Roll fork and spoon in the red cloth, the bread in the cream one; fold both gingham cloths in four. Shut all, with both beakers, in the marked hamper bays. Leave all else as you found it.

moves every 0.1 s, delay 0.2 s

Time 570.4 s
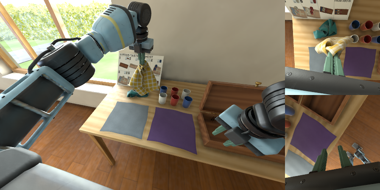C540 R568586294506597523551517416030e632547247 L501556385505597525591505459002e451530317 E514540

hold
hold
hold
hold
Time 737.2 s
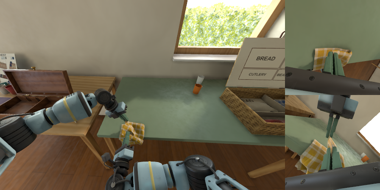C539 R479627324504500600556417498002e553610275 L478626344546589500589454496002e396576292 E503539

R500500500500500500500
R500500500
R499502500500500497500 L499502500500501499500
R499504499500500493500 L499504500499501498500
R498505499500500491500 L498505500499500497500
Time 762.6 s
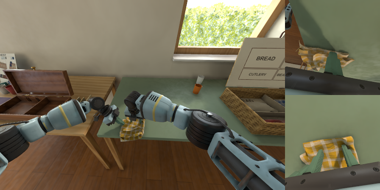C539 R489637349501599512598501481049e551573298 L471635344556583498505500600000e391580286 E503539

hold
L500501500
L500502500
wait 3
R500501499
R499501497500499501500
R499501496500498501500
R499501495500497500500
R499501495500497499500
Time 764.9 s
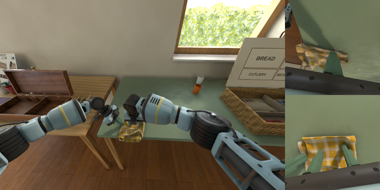C539 R488638343500599512600500496049e555574298 L471635344557582498505500600000e391580286 E503539

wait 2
L497494500500499501520
L493485499
L488475499501501501500
L484470496501502502500
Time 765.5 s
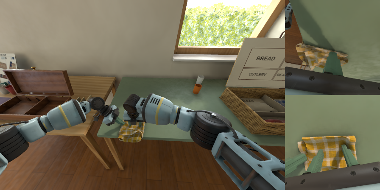C539 R488638343500599512600500496049e555574298 L471635344556583498504500600000e390580286 E503539

L481469491502504504500
L480472486503507506500
L480472484504508507500
L480473484504508508500
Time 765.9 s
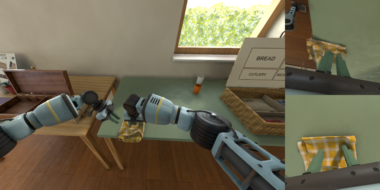C539 R488638343500599512600500496049e555574298 L464623341553585498507498600020e385574284 E503539

L479473484504508508500e485480491
L480473484504508507500e486480491
L484475479504508507500
L488479474504507508500
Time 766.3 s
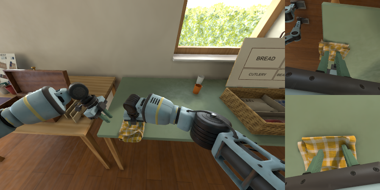C539 R488638343500599512600500496049e555574298 L456611334543590498519493598020e378566280 E503539

L491481471505506508500
L491482469505505507500
L491482469504505507500
L491482470504505508500
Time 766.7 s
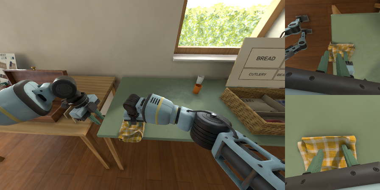C539 R488637343500599512600500496049e555574298 L450601324532595501530489595020e372560275 E503539

L492481470504506508500
L492482470504506507500
L493485475503505506500
L495489482502503504500
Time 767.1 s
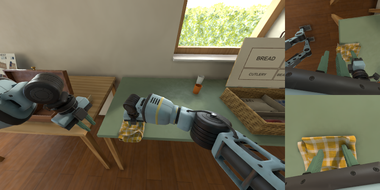C539 R488638343500599512600500496049e555574298 L446594310521598506539486591020e368556270 E503539

L498494491501502502500
hold
L500500500
hold
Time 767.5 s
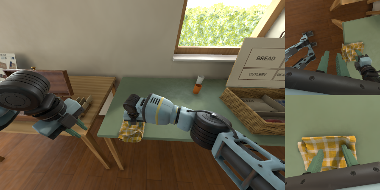C539 R488638343500599512600500496049e555574298 L443589302515598510545485588020e366553267 E503539

L500500500
R500501501500502500500
R501501502500505500500
R502502503499508501500
R502502504499510501500
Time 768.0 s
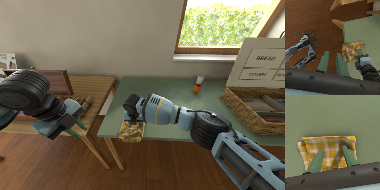C539 R488638343500599512600500494049e555574298 L443589302515598509545485588020e366553267 E503539

R503502505499510501500
R503502505500510501500
R503502505500511501500
R503502505499511501500
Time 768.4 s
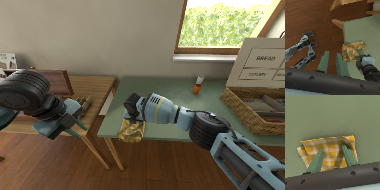C539 R489638344501599510598501482049e554575298 L443589302515598509545485588020e366553267 E503539

R503502505499511501500
R503502504499511501500
R504502503499510501500
R504502503500510501500
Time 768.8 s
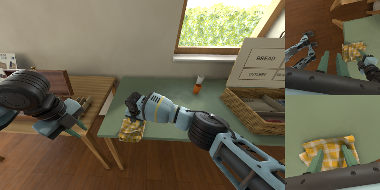C539 R490638346501600509594502466049e553575298 L443589302515598509545485588020e366553267 E503539

R504502502500511501500
R504502500499511501500
R504502500499511501500
R504502500499511501500
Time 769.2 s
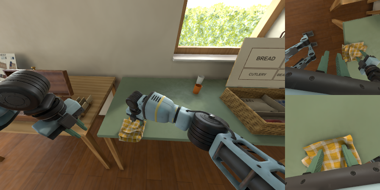C539 R491638347501600508588503452049e553575297 L443589302515598509545485588020e366553267 E503539

R503502499499510501500
R503502499499510501500
R503502499499511501500
R504502499499511501500
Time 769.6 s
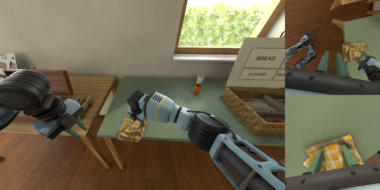C539 R493638347501600506579503439049e554576297 L443589302515598509545485588020e366553267 E503539

R503503499500511501500
R503502499500511501500
R503502497499511500500
R503503496499510500500
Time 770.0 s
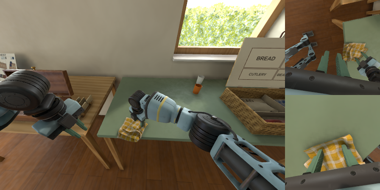C539 R494638347501600505569503428049e555577297 L443589302515598509545485588020e366553267 E503539

R503502496499510501500
R504502495499511501500
R504502495499511501500
R503502495499511500500
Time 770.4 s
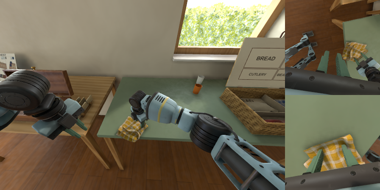C539 R495638346501600503557502418049e557578297 L443589302515598509545485588020e366553267 E503539

R503502495499511500500
R503502495499510501500
R504502495499510501500
R504502495499511500500
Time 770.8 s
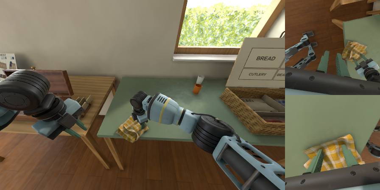C539 R497638344501600502543501410049e559579297 L443589302515598509545485588020e366553267 E503539

R503502494499511500500
R503502494500511500500
R503502494500511500500
R503502494500511500500
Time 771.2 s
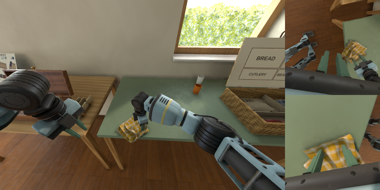C539 R498638342501600501531500405049e561581296 L443589302515598509545485588020e366553267 E503539

R503502494500511500500
R503502493500511500500
R503502493500510500500
R503502494500510500500
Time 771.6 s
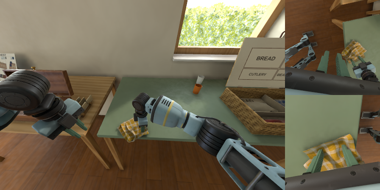C539 R499638339501600501513500401049e563582295 L443589302515598509545485588020e366553267 E503539

R502503495500509500500
R502503496500507500500
hold
hold
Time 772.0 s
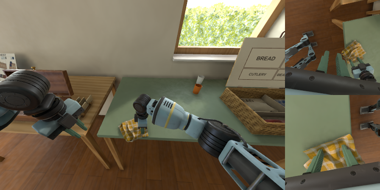C539 R500638337501600500499501400049e565584295 L443589302515598509545485588020e366553267 E503539

hold
R499502500500499500500
R498502500500497500500
R497503501500495500500
R495503502500493500500
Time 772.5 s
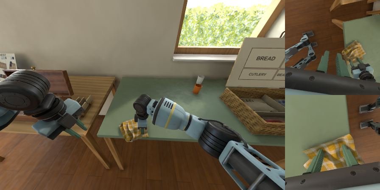C539 R500638336501600500497500400049e566584295 L443589302515598509545485588020e366553267 E503539

R494503502500493501500
R495503502500493501500
R496503502500493500500
R495503502500492500500
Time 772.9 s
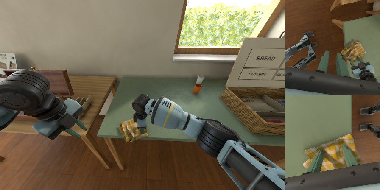C539 R499638337500600500506500400049e564584295 L443589302515598509545485588020e366553267 E503539

R495503502500492500500
R495503502500493500500
R495503502500494500500
R496503502500495501500
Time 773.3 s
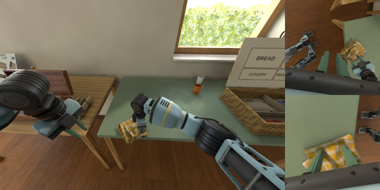C539 R497638338500600500516500401049e562583295 L443589302515598509545485588020e366553267 E503539

hold
hold
hold
L503504507499498498480e501499502
L506508515498497496500
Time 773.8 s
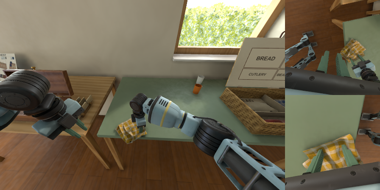C539 R496638338500600500523500403049e560582296 L443589302515598509545485588020e366553267 E503539

L509513523497496494500
L511516528496496493500
L512517530496495492500
L513517531496495492500
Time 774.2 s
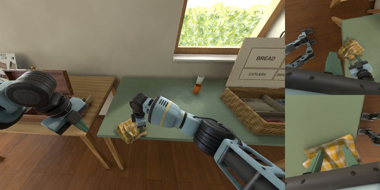C539 R496638338500600500523500403049e560582296 L445591306519598508542485590000e367554269 E503539

L513517531496495492500
L513517531496494492500
L512516530496494492500
L512516530496495491500e513509512
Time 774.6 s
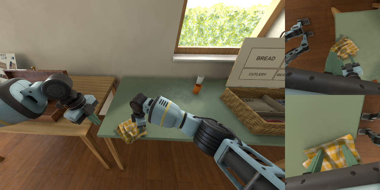C539 R496638338500600500523500403049e560582296 L451599321531595502533487594000e372559275 E503539

L513516531496495491500
L513517530496495492500
L516520526496495492500
L519521523497494492500
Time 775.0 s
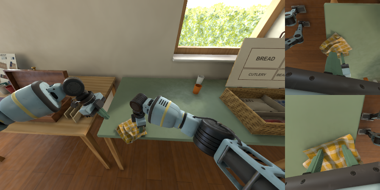C539 R496638339500600500523500403049e560582296 L457606334543590499524490597000e378564281 E503539

L521522521496494491500
L521522520496494491500
L521523520497494491500
L521523519497495491500
